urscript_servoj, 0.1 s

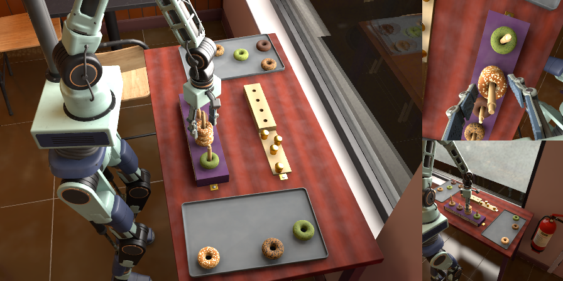R joints -27 22 -30 136 25 27 26, 357 -4 113, -1 0 -100, -76 -65 1, 66. Torso joints 435. Base. Camera 359 -908 1113, 2 64 -76, 100 -4 -1
servoj([-0.4707, 0.3894, -0.5277, 2.3736, 0.4307, 0.4709, 0.4500])
rq_move(132)
set_torso([0.435])
set_base([0.000, 0.000, 0.0000])

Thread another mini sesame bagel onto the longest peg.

servoj([-0.4835, 0.3766, -0.5413, 2.3733, 0.4164, 0.4829, 0.4627])
